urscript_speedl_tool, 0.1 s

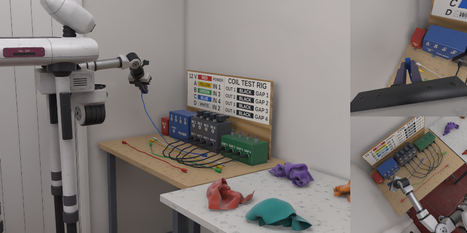R -164 335 2452, 21 77 61, 94 1 -34, 13. Base. Camera 617, 0 19 98, 100 0 0

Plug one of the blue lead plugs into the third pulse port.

speedl(in_tool([0.098, -0.095, -0.182, -0.27, 0.01, 0.33]), a=5)
rq_move(255)
set_base([0.000, 0.000, 0.00])
